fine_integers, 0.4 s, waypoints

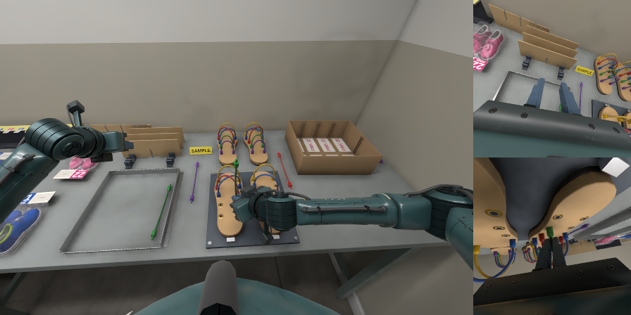R 460 -31 67, 66 40 -63, -52 86 0, 5. L 568 301 206, 75 -2 -66, 3 -100 7, 31. Base. Camera 113 -6 540, 75 -5 -66, -7 -100 0
46035,-3141,6670,-6107,21872,2876,461,56847,30144,20575,28155,904,12815,3053,0,0,0

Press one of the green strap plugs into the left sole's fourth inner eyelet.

46138,-3146,6544,-6006,21906,2814,1561,56892,30147,20518,28162,906,12806,3053,-8,7,0
